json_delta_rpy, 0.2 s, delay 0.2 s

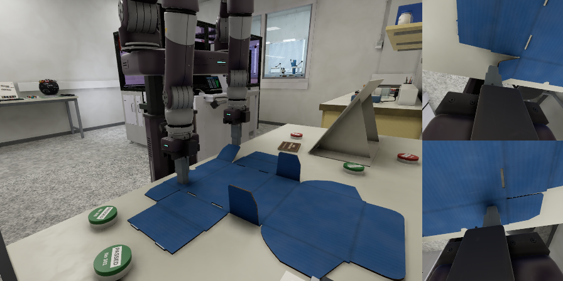R 319 -205 15, 0 -1 -100, 23 -97 1, 0. L 253 56 56, -1 1 -100, 24 -97 -1, 0. Base. Camera 809 -464 283, -77 57 -28, 59 80 -2

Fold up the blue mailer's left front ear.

{"left": {"position": {"x": 4.2, "y": -15.9, "z": 4.8}}}
